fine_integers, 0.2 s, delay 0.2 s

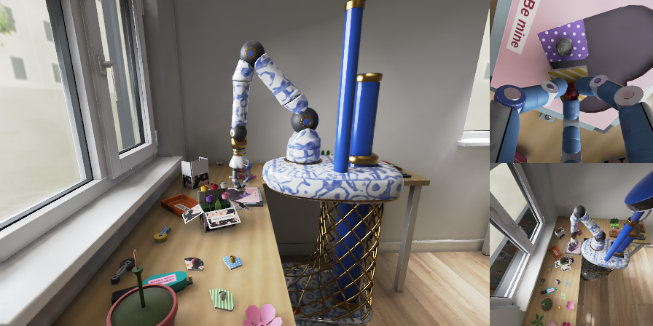R 343 -31 49, 0 0 -100, 99 12 0, 11, tips 0 -13 146, 12 7 146, -11 6 146. Base. Camera 176 1044 445, 13 -96 -26, -99 -13 -2
34309,-3065,4900,20854,23410,-9,1092,0,-1342,14577,1203,671,14588,-1148,649,14565,0,0,0

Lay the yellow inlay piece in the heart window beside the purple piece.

34316,-3054,3979,20892,23408,67,0,0,-261,14057,-298,-196,13687,211,-130,13704,1,-1,1
